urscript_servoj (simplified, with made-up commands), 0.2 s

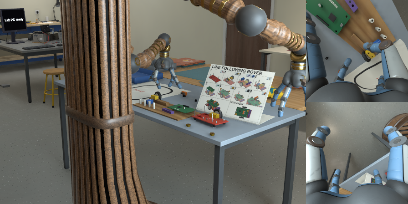R joints 91 70 -108 94 68 -75 -80, 514 -630 968, 0 0 -100, 0 100 0, 195, tips 0 -110 179, 109 0 179, 0 109 179, -109 0 179. L joints -73 18 92 108 -18 -107 -26, 537 275 912, 0 -1 -100, -100 2 0, 62, tips 0 40 179, 144 0 160, 0 -41 179, -145 0 159. Torso joints 562. Base. Camera -1030 -1512 1467, 61 74 -27, 77 -64 -1
right: servoj([1.5815, 1.2204, -1.8783, 1.6454, 1.1846, -1.3087, -1.4002])
right: rq_move(0)
right: set_thumb([0.000, -0.110, 0.179])
right: set_index([0.109, 0.000, 0.179])
right: set_middle([0.000, 0.109, 0.179])
right: set_ring([-0.109, 0.000, 0.179])
left: servoj([-1.2759, 0.3115, 1.6069, 1.8913, -0.3122, -1.8681, -0.4453])
left: rq_move(175)
left: set_thumb([0.000, 0.040, 0.179])
left: set_index([0.144, 0.000, 0.160])
left: set_middle([0.000, -0.041, 0.179])
left: set_ring([-0.145, 0.000, 0.159])
set_torso([0.562])
set_base([0.000, 0.000, 0.0000])

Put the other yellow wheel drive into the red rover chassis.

left: servoj([-1.1753, 0.2836, 1.5788, 1.8687, -0.2877, -1.8503, -0.4976])
left: set_thumb([0.000, 0.041, 0.179])
left: set_index([0.147, 0.000, 0.157])
left: set_ring([-0.146, 0.000, 0.157])
